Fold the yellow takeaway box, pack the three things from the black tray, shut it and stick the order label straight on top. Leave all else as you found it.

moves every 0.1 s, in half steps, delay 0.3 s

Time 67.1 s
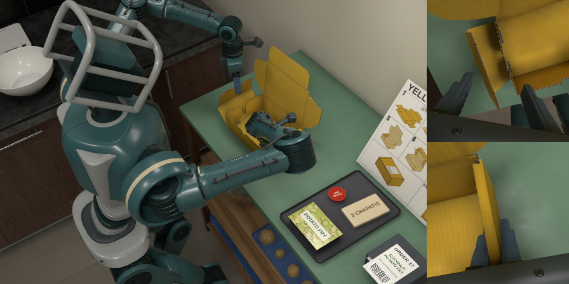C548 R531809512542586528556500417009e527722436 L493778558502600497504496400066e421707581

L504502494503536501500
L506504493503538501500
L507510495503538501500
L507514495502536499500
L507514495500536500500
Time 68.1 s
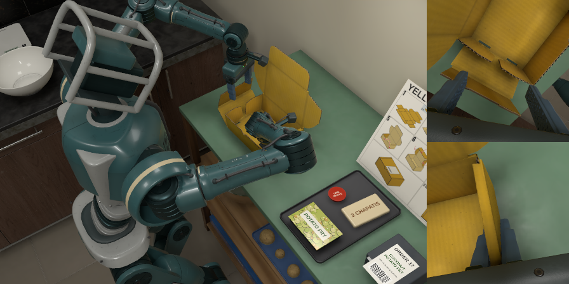C548 R531809512542586529556500417009e527722436 L495782554500600500439500421080e426710580

L507542501501534497500
L505530502501520497500
hold
hold
L498500501500500500500
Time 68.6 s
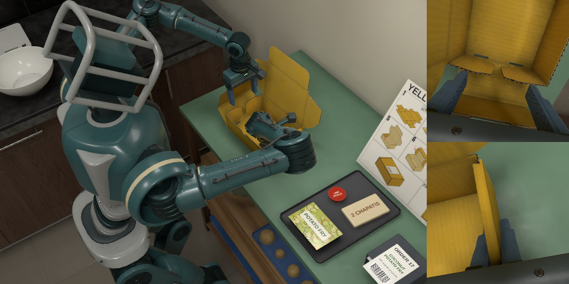C548 R531809512542586528556500417009e527722436 L497790554501600500417501445080e429714579

L500502500501500502497
L500516500499498503500
L497532499497496503500
L497532499499496503500
L500524500500498500494
L502514499
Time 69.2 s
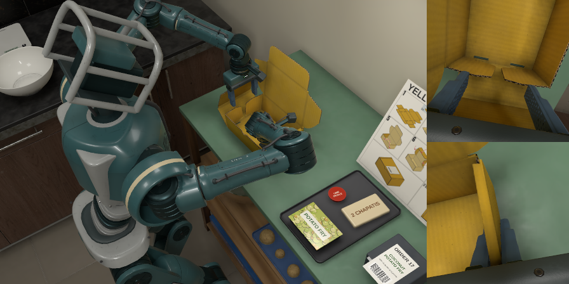C548 R531809512542586529556500417009e527722436 L497791554501600500416501445077e429715579

L502512499500500500494
L501514497
L501514497500500500494
L503516497
R500506500501500497505
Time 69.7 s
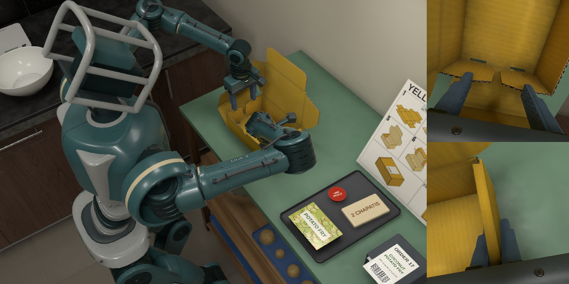C548 R531809512542586528556500417009e527722436 L497796554500600500417500444065e430718579

R500498500 L501514497
R502490499
R502492499
hold
hold
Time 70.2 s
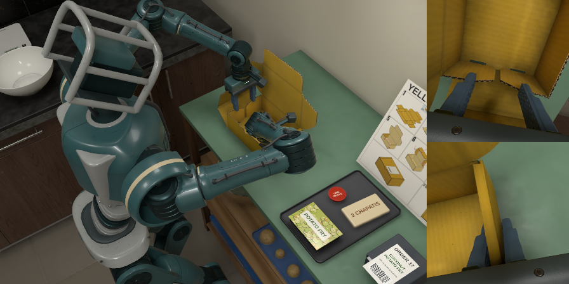C548 R531808512542586529556500417014e527722436 L498796553501600500417501444058e431718579

hold
hold
R508500503500500500495
R513502505501498497500
R511510504
